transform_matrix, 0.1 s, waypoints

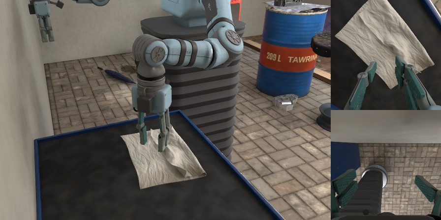R 553 -212 1126, 0 0 -100, 0 -100 0, 120. L 357 521 1023, 0 0 -100, -72 69 0, 43. Camera 563 1139 1456, -32 -82 -47, -93 37 -2
right matrix: 1.000 0.001 -0.001 0.553 0.001 -1.000 -0.001 -0.212 -0.001 0.001 -1.000 1.126; gripper: 0.120
left matrix: -0.693 -0.721 0.003 0.357 -0.721 0.693 0.001 0.521 -0.002 -0.002 -1.000 1.023; gripper: 0.043

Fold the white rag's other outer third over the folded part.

right matrix: 1.000 0.000 -0.001 0.553 0.000 -1.000 -0.001 -0.212 -0.001 0.001 -1.000 1.126
left matrix: -0.241 -0.971 0.002 0.366 -0.971 0.241 0.007 0.553 -0.008 0.000 -1.000 1.035; gripper: 0.042
